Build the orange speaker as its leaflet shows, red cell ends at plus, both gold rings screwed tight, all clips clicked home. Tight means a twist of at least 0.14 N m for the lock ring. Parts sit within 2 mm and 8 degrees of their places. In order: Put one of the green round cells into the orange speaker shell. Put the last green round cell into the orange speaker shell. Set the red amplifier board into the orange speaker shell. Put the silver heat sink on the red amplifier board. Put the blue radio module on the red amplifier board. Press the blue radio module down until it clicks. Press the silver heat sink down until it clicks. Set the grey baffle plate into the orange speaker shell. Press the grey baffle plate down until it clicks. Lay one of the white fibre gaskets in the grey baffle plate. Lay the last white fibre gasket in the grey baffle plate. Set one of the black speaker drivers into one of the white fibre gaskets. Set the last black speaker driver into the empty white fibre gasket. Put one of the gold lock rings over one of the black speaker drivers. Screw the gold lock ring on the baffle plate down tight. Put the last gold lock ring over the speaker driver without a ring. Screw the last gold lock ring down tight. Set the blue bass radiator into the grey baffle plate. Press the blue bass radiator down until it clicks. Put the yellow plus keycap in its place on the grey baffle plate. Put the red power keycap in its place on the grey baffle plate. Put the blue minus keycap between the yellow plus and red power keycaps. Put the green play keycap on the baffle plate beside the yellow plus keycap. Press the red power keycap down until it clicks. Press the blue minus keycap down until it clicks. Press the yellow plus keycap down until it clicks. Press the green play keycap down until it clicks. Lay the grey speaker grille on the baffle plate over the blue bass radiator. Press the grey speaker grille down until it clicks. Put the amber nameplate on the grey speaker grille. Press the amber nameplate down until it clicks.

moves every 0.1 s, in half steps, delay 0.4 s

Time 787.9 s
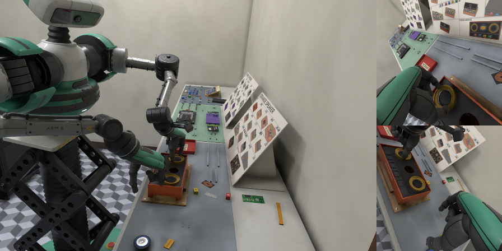C521 R485602400501600501587499550041t515508625i515584626m506543574r490540566l479539560e396536339 L501616465501600501451502413025t514481624i515424625m506457574r490460566l479461560e487542522

L499510502502614501500t502500500e477468585
L499510502502614501500e470466587
L498510501500614500500e461490597
L498510501500614500500t501499501e459502588
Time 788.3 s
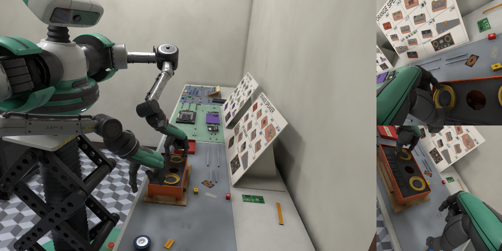C521 R485602400501600501587499550041t515508625i515584626m506543574r490540566l479539560e396535339 L501616465502600500408502461026t514481624i515425625m506457574r490460566l479461560e486533533

L498510501498608501500e470482550
L499510502498578501500
L499510502498546499500
L500510500498528499500
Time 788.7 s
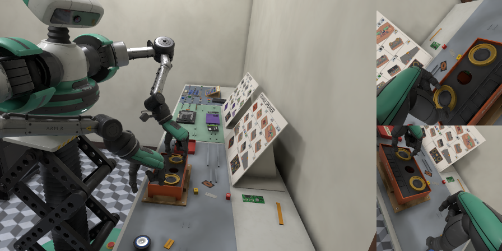C521 R485602400501600501587499550041t515508625i515584626m506543574r490540566l479539560e396536339 L501616466502600500413501549026t515482624i515425625m506457574r490460566l479461560e480527552

L500510500498524499500
L499510502500522500500
L499510502500522500500
L500510500500524500500
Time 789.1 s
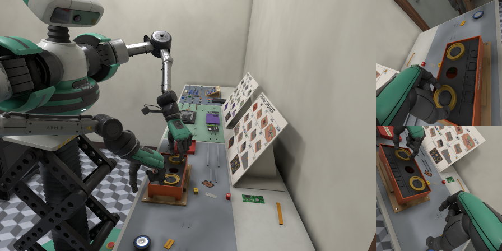C521 R485602400501600501587499550041t515508625i515584626m506543574r490540566l479539560e396535339 L501616466501600499446501584026t516481625i515425625m506457574r490460566l479461560e476521557

L500510500500524500500t499499500e505478474
L499510502499522502500t499499500i501500500e504494486
L501510502498522501500e503514503
L503510503498526499500e502536523
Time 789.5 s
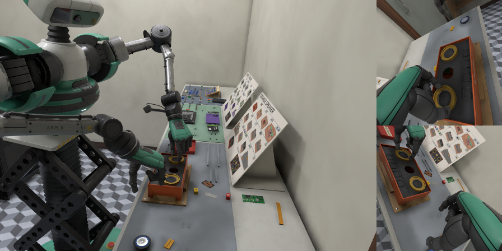C521 R485602400501600500587499550041t515508625i515584626m506543574r490540566l479539560e396535339 L501616466501600499460501592026t516481625i515425625m506457574r490460566l479461560e476515553

L502510501498530499500e501570542
L500510500498532499500e495582550
Re500500500 L501510502499532502500i499499500e495580540
L501510504499532502500e495568528
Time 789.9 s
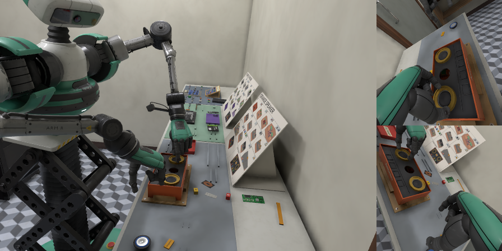C521 R485602400501600500587499550041t515508625i515584626m506543574r490540566l479539560e396536339 L501616466501600499476501597026t515482625i516426625m506457574r490460566l479461560e477511550

L499510502498532499500t498498499e498560516
L502510501498532499500e497550510
L501510502500554500500e509554488
L501510502499586502500e524552459
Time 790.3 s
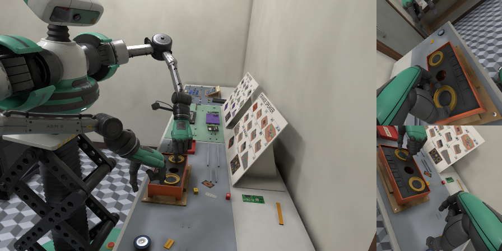C521 R485602400501600500587499550041t515508625i515584626m506543574r490540566l479539560e396535339 L501616466500600499498501600026t516482625i516426625m506457574r490460566l479461560e476525558

L500510500499608502500e532544434
L501508498498614501500t498500501e539530411
L501508498499614502500i500501501e535520402
L501508498499614502500e531516392
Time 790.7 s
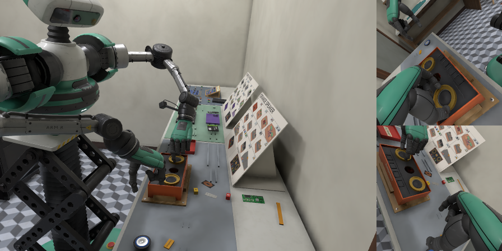C521 R484602400501600500587499550041t515508625i515584626m506543574r490540566l479539560e396535339 L501616466501600500530500595025t516480624i515424625m506457574r490460566l479461560e476535559

L499510498500614500500i500502500e523510394
L499510498500614500500t498501500e515498398
L498510499502614501500e507492407
L498508499501614502500t498501500e502490418
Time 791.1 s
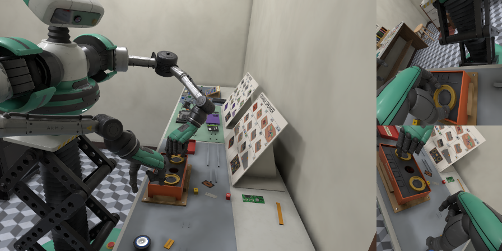C521 R485602400501600500587499550041t515508625i515584626m506543574r490540566l479539560e396536339 L501616466500600500590500544025t515480624i515424626m506457574r490460566l479461560e483541543

L499502498501582502500
L499492498t499501500
L500490500500476500500
L501494502500420500500e501506548
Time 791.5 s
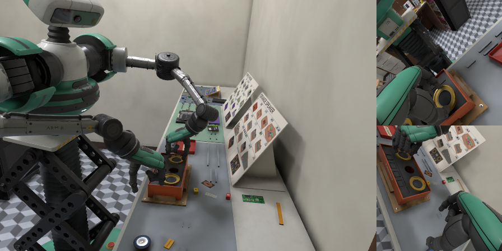C521 R485602400501600500587499550041t515508625i515584626m506543574r490540566l479539560e396535339 L501616466500600501594500465025t515481624i515425625m506457574r490460566l479461560e487540523

L501498504500388500500t501500500i500499500
L499498502500378500500
L499498502499376502500
L499500502499376502500e471498612
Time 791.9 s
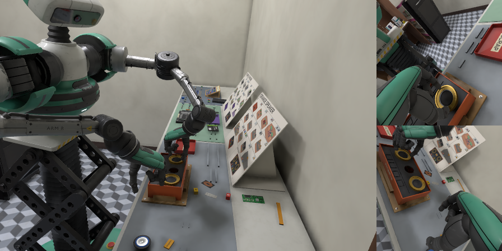C521 R485602399501600501587499550041t515508625i515584626m506543574r490540566l479539560e396535339 L501615466499600501586501449025t514481624i515426625m506457574r490460566l479461560e487539518

L499500502498376499500
L498498499499378498500e460476601
L498498501498388499500
L498496499498404499500
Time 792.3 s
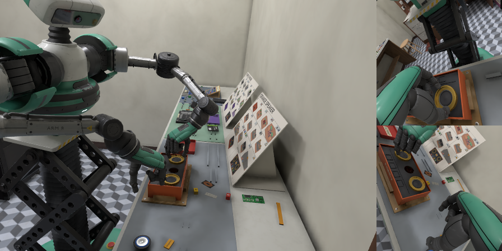C521 R485602400501600501587499550041t515508625i515584626m506543574r490540566l479539560e396536339 L501615466499600501591501541026t515482624i515425625m506457574r490460566l479461560e485541537

L498498499498414499500e478452534
L499500498498426499500
L498498499498438499500
L498498499500448500500e496478501
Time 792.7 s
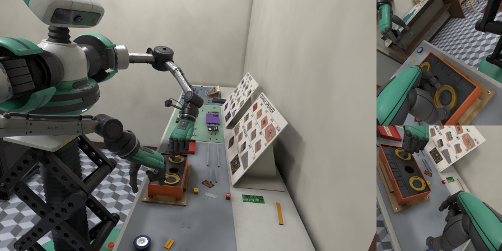C521 R485602400501600500587499550041t515508625i515584626m506543574r490540566l479539560e396536339 L501615466500600500531500595026t515481624i515425625m506457574r490460566l479461560e478537557

L498500501499450502500e492512512
L499502502499446502500
L500498500500434500500
L502500501501422498500
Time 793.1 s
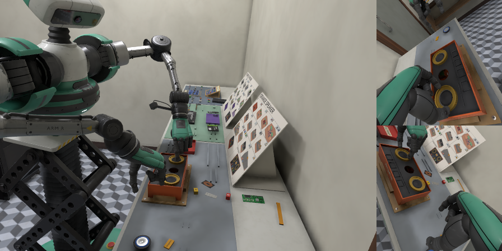C521 R485602400501600500587499550041t515508625i515584626m506543574r490540566l479539560e396536339 L501615466501600499482501598026t515482624i515425625m506457574r490460566l479461560e475526561

L502498499501410498500
L502498499501396498500
L501500496501384498500e542540422
L501500498501378498500
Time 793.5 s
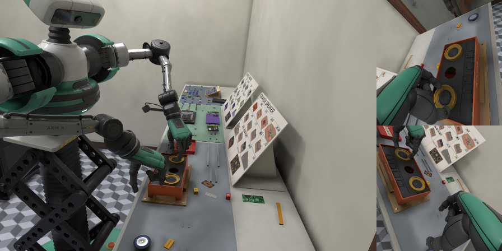C521 R485602400501600500587499550041t515508625i515584626m506543574r490540566l479539560e396536339 L500615466500600499442501582026t515481624i515425625m506457574r490460566l479461560e473531564

L501500498502376499500e542538391
L500502500502376501500
L499500498504378501500e526518389
L496502499503378503500e524476390
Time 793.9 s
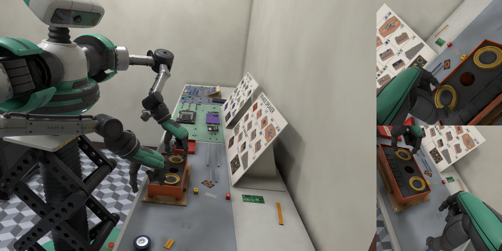C521 R485602400501600500587499550041t515508625i515584626m506543574r490540566l479539560e396536339 L501614466502600499402502519026t515481624i515425625m506457574r490460566l479461560e478541556

L498498499504388501500e518448405
L498496499502430501500
L498496499502474501500
L499500502
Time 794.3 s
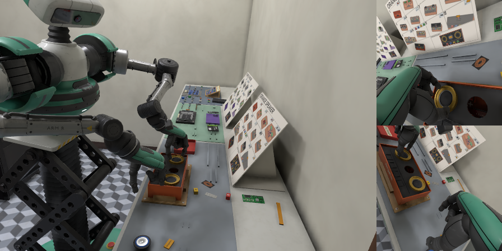C521 R485602400501600500587499550041t515508625i515584626m506543574r490540566l479539560e396535339 L501615465502600500423501436026t515481624i515425625m506457574r490460566l479461560e484548535

hold
L500502500e501492496
L498510499e500494492
L500516500500508500500e501484496
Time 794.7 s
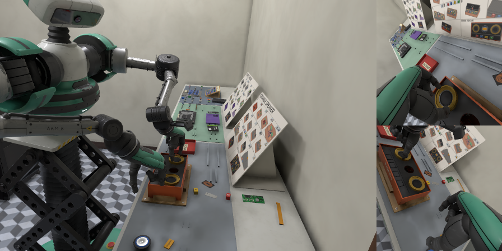C521 R485602399501600501587499550041t515508625i515584626m506543574r490540566l479539560e396536339 L501614465502600501456502410026t515481624i515425625m506457574r490460566l479461560e487542522

L500512500499546502500e501466511
L499508502499582502500i500501500e500456531
L499508502500602500500e496468553
L499508502500606500500e492474568
